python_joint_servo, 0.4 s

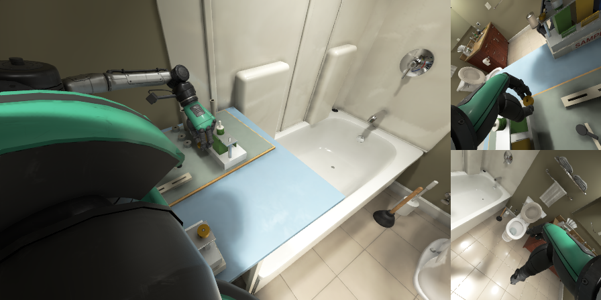R joints 96 73 -43 94 81 -107 16, 423 -420 512, 0 0 -100, 100 0 0, 96, tips 15 -12 123, 21 106 124, 4 106 125, -13 107 122, -28 104 102. L joints 80 99 -92 92 129 -82 -101, 301 481 147, -1 0 -100, -6 100 0, 18, tips 15 -29 124, 24 -63 125, 6 -61 125, -10 -43 56, -22 -42 51. Torso joints 355. Base. Head 50 42. Camera 68 64 558, 46 57 -69, 76 -65 -2
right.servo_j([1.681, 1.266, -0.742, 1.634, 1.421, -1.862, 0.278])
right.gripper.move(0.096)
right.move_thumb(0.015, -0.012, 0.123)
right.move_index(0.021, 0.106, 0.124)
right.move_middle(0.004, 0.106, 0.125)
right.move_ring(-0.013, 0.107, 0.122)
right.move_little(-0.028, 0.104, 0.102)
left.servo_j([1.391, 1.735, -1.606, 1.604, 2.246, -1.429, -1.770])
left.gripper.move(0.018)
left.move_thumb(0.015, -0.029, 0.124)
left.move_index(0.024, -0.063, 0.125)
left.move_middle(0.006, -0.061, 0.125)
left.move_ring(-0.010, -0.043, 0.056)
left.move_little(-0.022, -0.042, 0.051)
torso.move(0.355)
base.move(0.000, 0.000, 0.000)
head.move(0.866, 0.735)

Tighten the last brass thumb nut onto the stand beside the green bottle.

right.servo_j([1.681, 1.267, -0.742, 1.635, 1.422, -1.862, 0.278])
left.servo_j([1.423, 1.479, -1.507, 1.440, 2.220, -1.508, -1.663])
left.gripper.move(0.003)
left.move_thumb(0.016, -0.043, 0.120)
left.move_index(0.023, -0.055, 0.123)
left.move_middle(0.006, -0.056, 0.123)
head.move(0.864, 0.733)
